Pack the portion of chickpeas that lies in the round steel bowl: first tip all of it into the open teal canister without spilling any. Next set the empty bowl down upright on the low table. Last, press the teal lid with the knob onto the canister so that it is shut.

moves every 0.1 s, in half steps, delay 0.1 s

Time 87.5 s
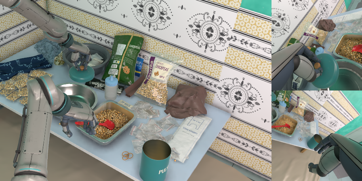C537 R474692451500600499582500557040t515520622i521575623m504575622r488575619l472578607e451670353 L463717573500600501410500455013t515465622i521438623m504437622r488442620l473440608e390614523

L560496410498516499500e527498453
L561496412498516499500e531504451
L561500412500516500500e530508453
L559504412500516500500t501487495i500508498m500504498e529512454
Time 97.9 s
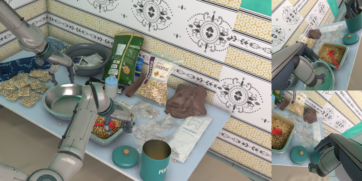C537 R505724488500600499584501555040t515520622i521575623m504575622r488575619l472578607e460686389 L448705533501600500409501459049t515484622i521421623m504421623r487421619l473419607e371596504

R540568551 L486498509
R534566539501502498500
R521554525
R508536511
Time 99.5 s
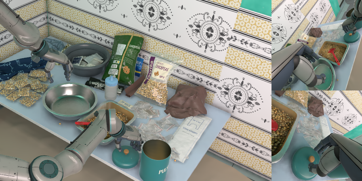C537 R515758499500600500584500554040t515520622i521575623m504575622r488575619l472578607e455695408 L445705535501600500409501458049t515484622i521421623m504421623r487421619l473419607e368594504

R499526502
R500516500
R500508500
hold
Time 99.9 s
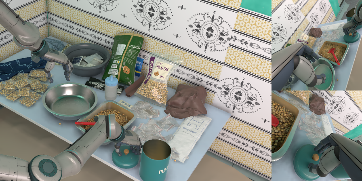C537 R515762499500600501584500554041t515520622i521575623m504575622r488575619l472578607e454697410 L445705535501600500409501458049t515484622i521421623m504421623r487421619l473419607e368594504

hold
Rt500505500i500494500m500496500r500496500l500495501
hold
Ri500494500m500496500r500496500l500495500
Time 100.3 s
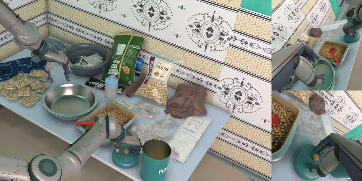C537 R515762499500600501584500554038t515520622i521572623m504573623r488573619l472575608e454697410 L445705535501600500409501458049t515484622i521421623m504421623r487421619l473419607e368594504

Rt500505500i500494500m500495500r500496500l500496500
Rt500506500i500494500r500496500l500496500
Ri500493500m500494500r500496500l500494500
Rt500508499i500493499m500493499r500496500l500494500
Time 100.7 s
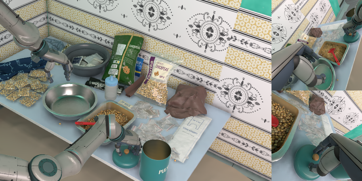C537 R515762499500600501584499554033t515521623i521564623m504573624r488568619l472568608e454697410 L445705535501600500409501458049t515484622i521421623m504421623r487421619l473419607e368594504

Rt500509499r500496500l500495500
Ri500499500m501492499r500496500l501495500
Rr500496500l501495500
Rt501511499m501492499r500496500l500495500
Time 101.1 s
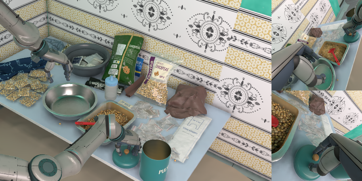C537 R515762499500600501584499554031t514521623i521561622m504572624r488564619l472563608e454696410 L445705535501600500409501458049t515484622i521421623m504421623r487421619l473419607e368594504

Rm500491499r500496500l500494499
Rt500511499r500496500l500494499
Rt500513498m500490498r500496500
Rm501489498r500496500l500499500
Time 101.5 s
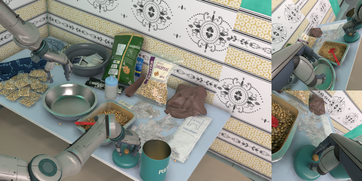C537 R515762499500600501584499554030t514522624i521561622m503572625r488559619l472555607e454696410 L445705535501600500409501458049t515484622i521421623m504421623r487421619l473419607e368594504

Rt501514498m501488498r500496500
Rr500496500
Rt501513498m500487497r500496500l500499500
Rt500506498m500488497l500502500
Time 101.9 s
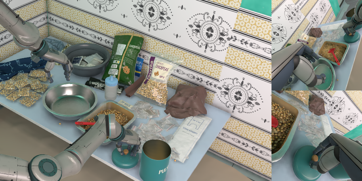C537 R515761499500600501584499554023t515527624i521561622m504568625r488553619l472555607e454696409 L445705535501600500409501458049t515484622i521421623m504421623r487421619l473419607e368594504

Rl500503500
Rm501488497
Rm501493499l500504501
Rt501509498i500496499m500498499r500502500l500504501
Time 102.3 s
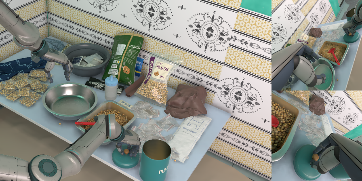C537 R515762499500600501584499554016t515530622i521561623m504559623r488552619l472558607e454697409 L445705535501600500409501458049t515484622i521421623m504421623r487421619l473419607e368594504

Rt501516495i500492498m500497498l500502500
Rt502522492i499490497m500495497l501498500
hold
Rl501500500
Rt502519493l500499500
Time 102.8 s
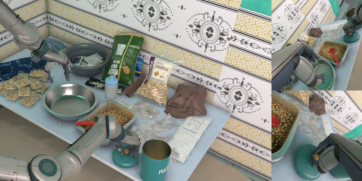C537 R515762499500600501584500554013t515532622i521560622m503559623r488554619l473559608e454697410 L445705535501600500409501458049t515484622i521421623m504421623r487421619l473419607e368594504

Ri500490497l500498500
hold
R499502497
R499494497
R499476497
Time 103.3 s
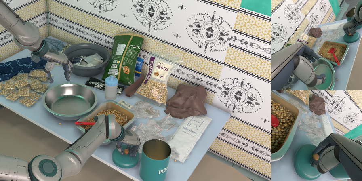C537 R514762499500600501584500554013t515532622i522560622m503559623r488554619l473557607e454696409 L445705535501600500409501458049t515484622i521421623m504421623r487421619l473419607e368594504

R500456500
R499442502e508488489
R498434504e507488490
R497434501
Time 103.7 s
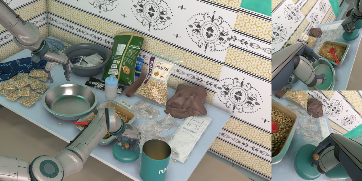C537 R514752499500600501584500554013t515532622i522560622m503559623r488554619l473557607e456694407 L445705535501600500409501458049t515484622i521421623m504421623r487421619l473419607e368594504

R497434501
R500434500
R503436499500502500500e509480496
R504434497500508500500e508482502
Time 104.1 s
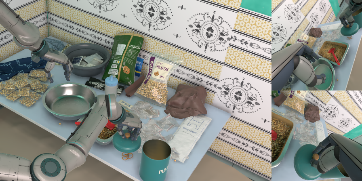C537 R514736499500600501585499553013t515532622i522560622m503559623r488554619l473557607e458689405 L445705535501600500409501458049t515484622i521421623m504421623r487421619l473419607e368594504

R507436495499514502500e507478504
R514438491500516500500e508476507
R521438486500518500500e508474507
R536446476498522499500e508474507
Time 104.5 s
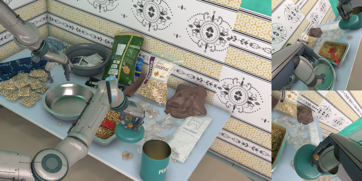C537 R517723497500600501590500543013t515532622i522560622m503559623r488554619l473557607e460684405 L445705535501600500409501458049t515484622i521421623m504421623r487421619l473419607e368594504

R552454467499526502500e507472508
R568470455499526502500e505476507
R579486447500528500500e503480506
R580502448498528499500e499484511
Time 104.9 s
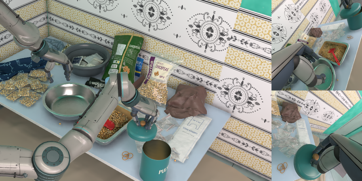C537 R531716488499600501597500524013t515532622i522560622m503559623r488554619l473557607e461679407 L445705535501600500409501458049t515484622i521421623m504421623r487421619l473419607e368594504

R569512456500524500500e499488518
R546512470501514498500
R527510483499506497500
R513506493
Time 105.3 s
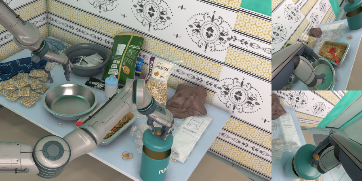C537 R542718481500600500599500512013t515532622i522560622m503559623r488554619l473557607e461677410 L445705535501600500409501458049t515484622i521421623m504421623r487421619l473419607e368594504

hold
hold
R498500499
hold
hold
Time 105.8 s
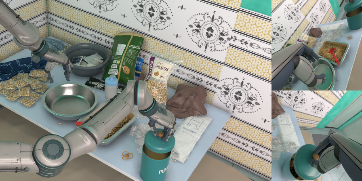C537 R542718481500600500599500512013t515532622i522560622m503559623r488554619l473557607e461677410 L445705535501600500409501458049t515484622i521421623m504421623r487421619l473419607e368594503

R499506502
R496514503
R495522502503500499500
R495528502
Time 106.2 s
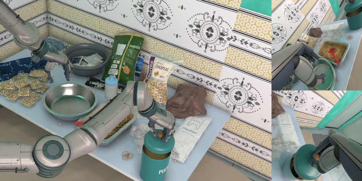C537 R542720481500600500599500512013t515532622i522560622m503559623r488554619l473557607e461677410 L445705535501600500409501458049t515484622i521421623m504421623r487421619l473419607e368594504

R497528501502500496500
R497524501
R500518500
R500516500
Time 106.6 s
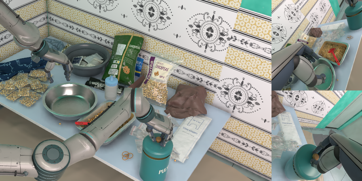C537 R541725481502600501599498512013t515532622i522560622m503559623r488554619l473557607e461680408 L445705535501600500409501458049t515484622i521421623m504421623r487421619l473419607e368594504

R499514502
R499514502
R500514500e496512503
R500514500
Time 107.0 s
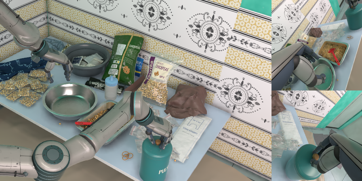C537 R541729481502600502599498512013t515532622i522560622m503559623r488554619l473557607e460681408 L445705535501600500409501458049t515484622i521421623m504421623r487421619l473419607e368594504

R500514500
R500514500
R500514500
R500516500
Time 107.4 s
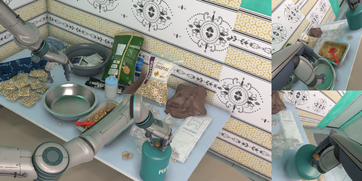C537 R541732481502600502599498512013t515532622i522560622m503559623r488554619l473557607e460683409 L445705535501600500409501458049t515484622i521421623m504421623r487421619l473419607e368595503

R500520500
R500524500
R500526500t502517494i499489497m501493498
Rt502519493i499490498m501494498
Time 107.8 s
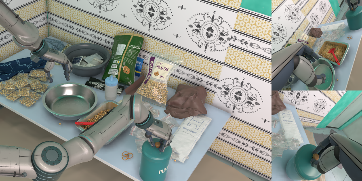C537 R541732481502600502599497512013t515532622i522560622m503559623r488554619l473557607e460683409 L445704535501600500409501458049t515484622i521421623m504421623r487421619l473419607e368595503

hold
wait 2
R500514500
R500504500t502515495i499493498m501496498
R500500500t500505499i500498500m500499500
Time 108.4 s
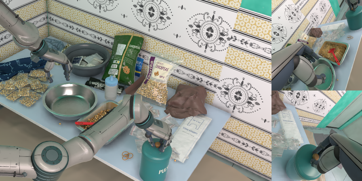C537 R541732481502600502599498512012t515532622i521560622m504559623r488554619l473557607e460682409 L445705535501600500409501458049t515484622i521421623m504421623r487421619l473419607e368595503

Rt500499500i500501500m500501500r500501500l500501500
Rt500497500i500503501m500503500r500504500l500504500
Rt500495500i500505501m500505500r500506500l499508501
Rt500483499i500516500m500514499r500520501l498519500
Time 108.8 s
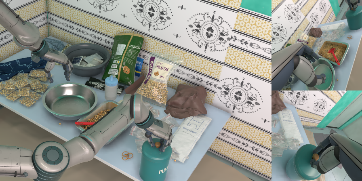C537 R541731481502600502599498512017t515530622i521563623m504561623r488556619l473559608e460682409 L445705535501600500409501458049t515484622i521421623m504421623r487421619l473419607e368595503

Rt500480499i500517500m500519499r500517500l498519499
Rt500480499i500512500m500514500l500514499
Rt500494500r500509499l501507499
Rt500503501m500501500
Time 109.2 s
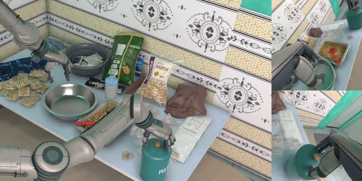C537 R541732481502600502599498512055t515509621i522579624m504579623r488575619l472579607e460682409 L445705535501600500409501458049t515484622i521421623m504421623r487421619l473419607e368595503

Rt500507501r500505500
hold
Rt500502500
hold
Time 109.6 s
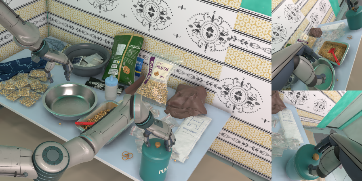C537 R541732481502600502599498512049t515516622i522579623m504579623r488580619l472580607e460682409 L445705535501600500409501458049t515484622i521421623m504421623r487421619l473419607e368595503

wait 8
R500498500
hold
R500498500
R500498500
R500496500
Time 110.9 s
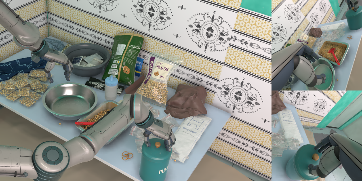C537 R541731481502600502599498512049t515516622i522579623m504579623r488580619l472580607e460682409 L445705535501600500409501458049t515484622i521421623m504421623r487421619l473419607e368595503

R502496501
hold
R502498501
hold
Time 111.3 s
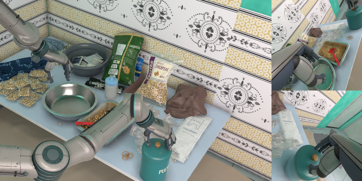C537 R541730481502600502599498512049t515516622i522579623m504579623r488580619l472580607e460682409 L445705535501600500409501458049t515484622i521421623m504421623r487421619l473419607e368595503

R502496501
R503494499
R501484498
R497472496
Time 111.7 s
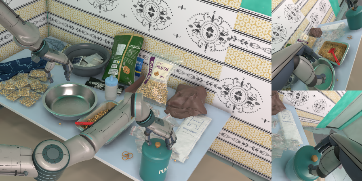C537 R542730481502600502599498512049t515516622i522579623m504579623r488580619l472580607e460681409 L445705535501600500409501458049t515484622i521421623m504421623r487421619l473419607e368595503

R486450492e505496478
R473432483e508496464
R456430472e508496443
R442434464e507498433
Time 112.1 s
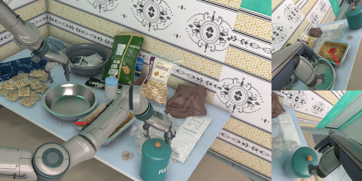C537 R539720480502600502599498512049t515516622i522579623m504579623r488580619l472580607e461680404 L445705535501600500409501458049t515484622i521421623m504421623r487421619l473419607e368595503

R439452462e501502435
R442464464e500500445
R455478473e499500461
R472488485
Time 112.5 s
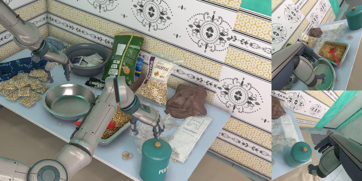C537 R526709472503600502599497512049t515516622i522579623m504579623r488580619l472580607e462680390 L445705535501600500409501458049t515484622i521421623m504421623r487421619l473419607e368594504

R486496492
hold
hold
hold
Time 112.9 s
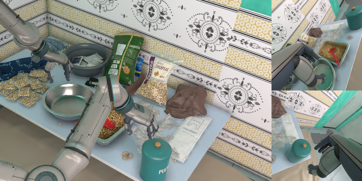C537 R522707470502600502599498512049t515516622i522579623m504579623r488580619l472580607e462680387 L445705535501600500409501458049t515484622i521421623m504421623r487421619l473419607e368595503

hold
hold
hold
hold
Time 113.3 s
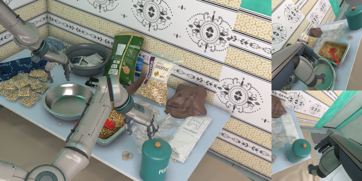C537 R522707470502600502599498512049t515516622i522579623m504579623r488580619l472580607e462680387 L445705535501600500409501458049t515484622i521421623m504421623r487421619l473419607e368595503

hold
hold
hold
hold
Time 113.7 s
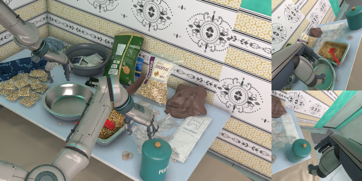C537 R522707470502600502599498512049t515516622i522579623m504579623r488580619l472580607e462680387 L445705535501600500409501458049t515484622i521421623m504421623r487421619l473419607e368595503

done
